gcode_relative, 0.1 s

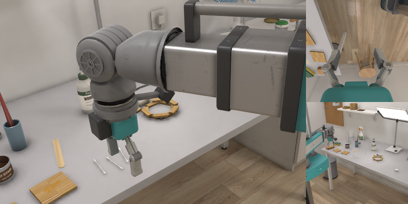R -211 522 220, 0 0 -100, 0 -100 0, 61. Camera -417 107 581, 48 73 -48, 80 -59 -8

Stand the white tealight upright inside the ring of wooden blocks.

G91 G1 X21.4 Y9.5 Z0.0 A0.0 B0.0 C0.0 S55.8
